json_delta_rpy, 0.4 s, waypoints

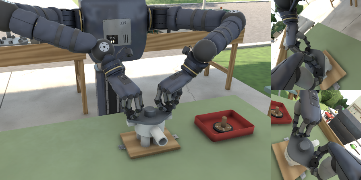R 511 -49 136, 0 0 -100, 85 53 0, 20, tips 14 28 124, 23 63 125, 6 62 126, -10 43 56, -22 42 50. L 507 86 136, 0 0 -100, 7 100 0, 20, tips 17 -28 124, 25 -62 125, 6 -63 125, -10 -43 56, -22 -42 51. Base. Camera 1221 -242 558, -87 26 -42, 28 96 0

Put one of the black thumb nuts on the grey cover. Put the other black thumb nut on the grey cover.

{"right": {"position": {"x": -0.6, "y": 0.7, "z": -1.1}, "rotation": {"roll": -0.2, "pitch": -0.1, "yaw": -48.4}, "grip": 0.06, "thumb": {"thumb_x": 4.8, "thumb_y": 27.8, "thumb_z": -10.0}, "index": {"index_x": -1.9, "index_y": -13.8, "index_z": -4.9}, "middle": {"middle_x": -0.5, "middle_y": -14.6, "middle_z": -6.3}, "ring": {"ring_x": -0.2, "ring_y": -0.1, "ring_z": -0.1}, "little": {"little_x": 0.4, "little_y": 0.0, "little_z": -0.1}}, "left": {"position": {"x": 1.1, "y": -0.4, "z": -2.2}, "rotation": {"roll": 0.2, "pitch": -0.1, "yaw": -48.1}, "grip": 0.06, "thumb": {"thumb_x": 0.1, "thumb_y": -28.0, "thumb_z": -10.0}, "index": {"index_x": -3.3, "index_y": 15.5, "index_z": -5.7}, "middle": {"middle_x": -0.5, "middle_y": 11.6, "middle_z": -4.8}, "ring": {"ring_x": -0.3, "ring_y": 0.6, "ring_z": 0.2}, "little": {"little_x": 0.7, "little_y": 0.8, "little_z": 0.5}}, "base": {"forward": -0.2, "left": 0.0, "turn_left": 0.0}}
